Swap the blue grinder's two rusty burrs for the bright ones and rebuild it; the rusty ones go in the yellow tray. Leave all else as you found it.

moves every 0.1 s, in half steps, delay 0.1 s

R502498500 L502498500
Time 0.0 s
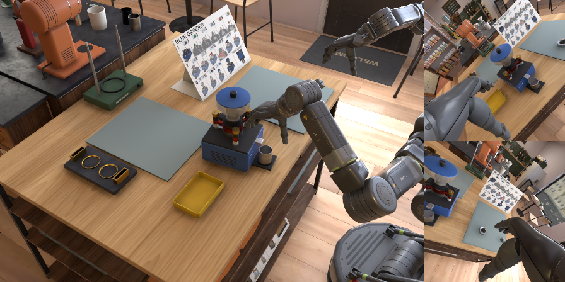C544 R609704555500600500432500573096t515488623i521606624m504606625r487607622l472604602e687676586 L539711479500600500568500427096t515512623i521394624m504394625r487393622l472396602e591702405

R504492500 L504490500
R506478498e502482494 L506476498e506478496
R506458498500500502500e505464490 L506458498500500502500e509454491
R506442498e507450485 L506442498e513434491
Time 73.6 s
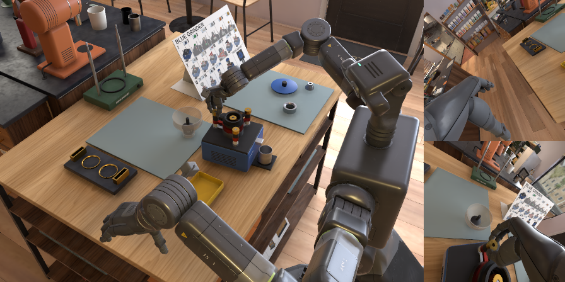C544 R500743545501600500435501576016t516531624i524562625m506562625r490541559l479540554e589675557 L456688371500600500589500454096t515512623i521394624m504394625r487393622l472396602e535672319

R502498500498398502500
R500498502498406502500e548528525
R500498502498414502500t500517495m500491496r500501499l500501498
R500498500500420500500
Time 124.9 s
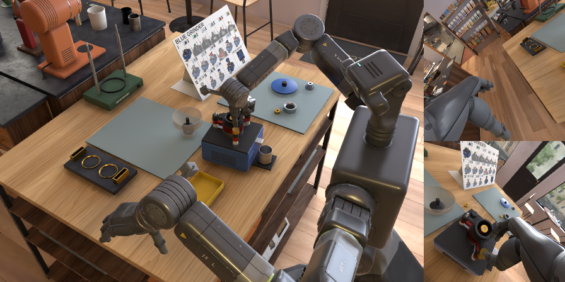C544 R518736522500600501543500590034t515522624i523571625m506571625r490540566l479539560e570663538 L456688371500600500589500454096t515512623i521394624m504394625r487393622l472396602e535672319

R497498482498532500500e476490468
R499498492498516500500
hold
hold
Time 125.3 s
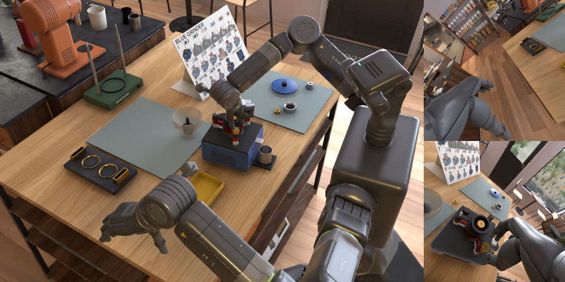C544 R517736519500600500556500583034t515522624i523571625m506571625r490540566l479539560e567662534 L456688371500600500589500454096t515512623i521394624m504394625r487393622l472396602e535672319

R502498502500500500500
hold
R500512502
R498530506
R498540506
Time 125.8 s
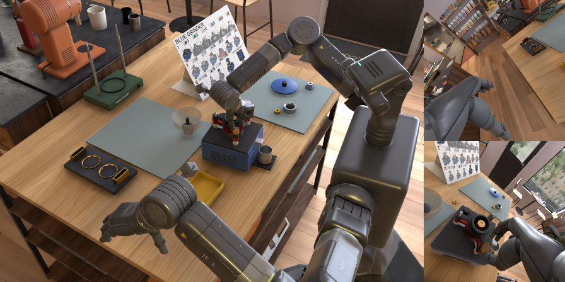C544 R517738520500600500556500583034t515522624i523571625m506571625r490540566l479539560e566663534 L456688371500600500589500454096t515512623i521394624m504394625r487393622l472396602e535672319

R500536504
R502522502
hold
hold
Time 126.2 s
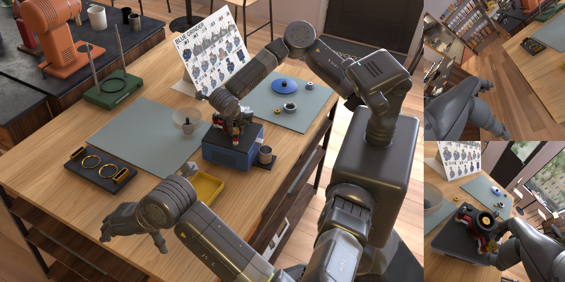C544 R517744520500600500556500583034t515522624i523571625m506571625r490540566l479539560e565666534 L456688371500600500589500454096t515512623i521394624m504394625r487393622l472396602e535672319

hold
Rt500503500i500496500m500496500
R502498502500498500500t500509500i500490500m500491500
Rt500511500i500488500m500488500
R502498502500496500500t500510500i500494500m500495500
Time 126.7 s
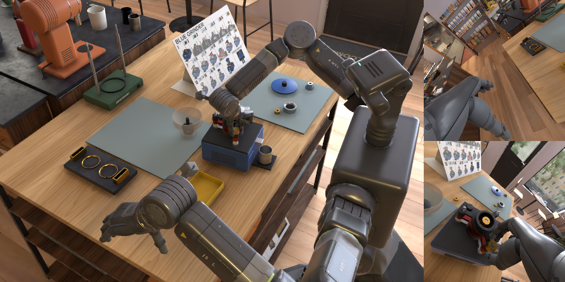C544 R517744520500600500555500583022t515527624i524565626m506565625r490540566l479539560e565666534 L456688371500600500589500454096t515512623i521394624m504394625r487393622l472396602e535672319

Rt500499500i500498500m500498500
R502500502500490500500t500507497i499496498m500497498r500500499l500500499
R502500502500454500500t501515495i499492497m500493496r500500497l500500497
R502498502500414500500t502521494i499490497m500491496l501500497e535476520
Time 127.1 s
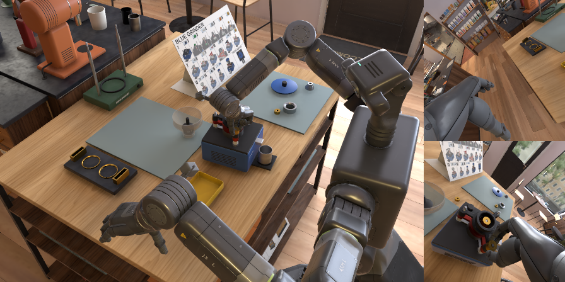C544 R517744520500600500550500586018t515528624i524561625m506562625r490540566l479539559e566665535 L456688371500600500589500454096t515512623i521394624m504394625r487393622l472396602e535672319

R502498502500390502500t501520494i499491497r500500497l501501497
R502498502500386500500i498491497r500500497l501501497
R502498502500386500500r500500497e572492553
R502498502500386500500r500500497l500500498
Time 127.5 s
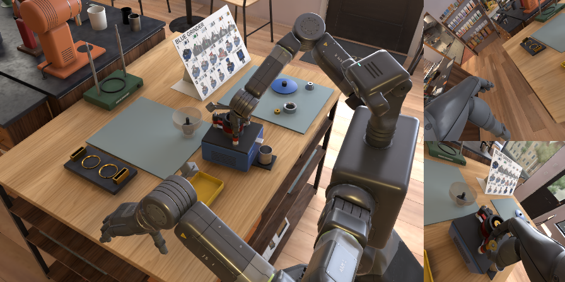C544 R517744520500600500480500598016t516530624i524560625m507561625r490540561l479540555e578662544 L456688371500600500589500454096t515512623i521394624m504394625r487393622l472396602e535672319

R502498502498386500500e592512564
R504498502498386500500r500501497l500500498e599542574
R504498502498386502500
R504498502498390502500
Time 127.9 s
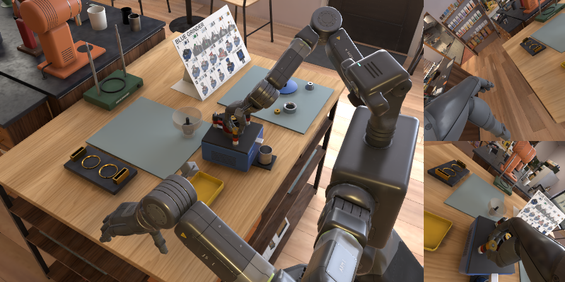C544 R517744520501600500423501563016t516530624i524561625m507562625r490540559l479540553e591665553 L456688371500600500589500454096t515512623i521394624m504394625r487393622l472396602e535672319

R502498502500400502500m499491496r500501499l500501499
R502498502500414500500
R502498502498422500500
R502498502498424500500t500518494r499501499l500501499e521542519
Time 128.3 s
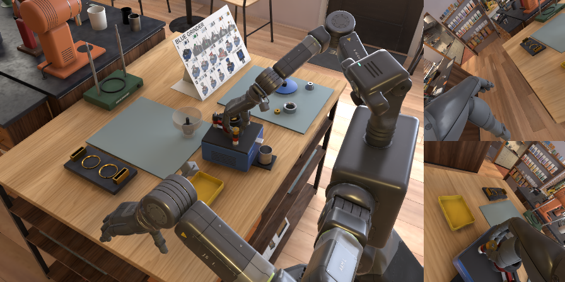C544 R517744520501600501400501493016t516530624i524561625m506562625r490541557l479541552e606674562 L456688371500600500589500454096t515512623i521394624m504394625r487393622l472396602e535673319

R502498502498426500500e509566521
R502498504498426500500e499578520
R502498504498418500500e481588515
R502498502498408500500e464580504
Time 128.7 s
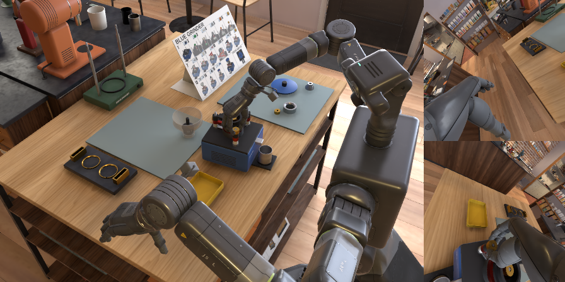C544 R517744520500600500413501451016t515530624i524561625m506562625r490542556l478542551e607684565 L456688371500600500589500454096t515512623i521394624m504394625r487393622l472396602e535673319

R502498504500398500500
R502498502500390500500
R502498502500384500500
R502498502500384500500
